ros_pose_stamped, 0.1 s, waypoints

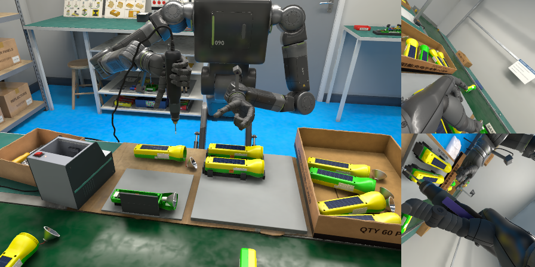R 509 -126 1043, 92 38 -5, -38 92 -10, 19, tips 121 0 33, 20 36 83, 5 31 82, -14 36 82, -26 34 82. L 448 14 916, 85 -53 -5, -53 -85 1, 55, tips 15 1 124, 15 -94 126, 6 -44 74, -10 -40 66, -21 -39 59. Camera 1252 3 1322, -86 -9 -50, -10 99 1
right_pose: {position: {x: 0.5092, y: -0.1263, z: 1.0430}, orientation: {x: -0.178, y: 0.702, z: 0.099, w: 0.682}}
right_gripper: {position: 0.0192}
right_thumb: {thumb_x: 0.1210, thumb_y: -0.0002, thumb_z: 0.0330}
right_index: {index_x: 0.0199, index_y: 0.0364, index_z: 0.0833}
right_middle: {middle_x: 0.0052, middle_y: 0.0315, middle_z: 0.0822}
right_ring: {ring_x: -0.0135, ring_y: 0.0355, ring_z: 0.0817}
right_little: {little_x: -0.0258, little_y: 0.0342, little_z: 0.0819}
left_pose: {position: {x: 0.4475, y: 0.0138, z: 0.9159}, orientation: {x: 0.698, y: -0.197, z: 0.661, w: 0.192}}
left_gripper: {position: 0.0551}
left_thumb: {thumb_x: 0.0146, thumb_y: 0.0011, thumb_z: 0.1244}
left_index: {index_x: 0.0153, index_y: -0.0942, index_z: 0.1258}
left_middle: {middle_x: 0.0061, middle_y: -0.0438, middle_z: 0.0739}
left_ring: {ring_x: -0.0100, ring_y: -0.0402, ring_z: 0.0660}
left_little: {little_x: -0.0214, little_y: -0.0388, little_z: 0.0594}

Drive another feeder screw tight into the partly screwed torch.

right_pose: {position: {x: 0.5470, y: -0.0410, z: 1.0286}, orientation: {x: -0.189, y: 0.702, z: 0.106, w: 0.678}}
right_gripper: {position: 0.0183}
right_thumb: {thumb_x: 0.1206, thumb_y: -0.0012, thumb_z: 0.0348}
right_index: {index_x: 0.0197, index_y: 0.0339, index_z: 0.0761}
right_middle: {middle_x: 0.0053, middle_y: 0.0298, middle_z: 0.0770}
right_ring: {ring_x: -0.0146, ring_y: 0.0366, ring_z: 0.0764}
right_little: {little_x: -0.0276, little_y: 0.0312, little_z: 0.0772}
left_pose: {position: {x: 0.4464, y: 0.0135, z: 0.9164}, orientation: {x: 0.698, y: -0.198, z: 0.661, w: 0.192}}
left_gripper: {position: 0.0556}
left_thumb: {thumb_x: 0.0154, thumb_y: 0.0010, thumb_z: 0.1244}
left_index: {index_x: 0.0144, index_y: -0.0947, index_z: 0.1258}
left_middle: {middle_x: 0.0058, middle_y: -0.0439, middle_z: 0.0725}
left_ring: {ring_x: -0.0100, ring_y: -0.0402, ring_z: 0.0662}
left_little: {little_x: -0.0206, little_y: -0.0389, little_z: 0.0586}
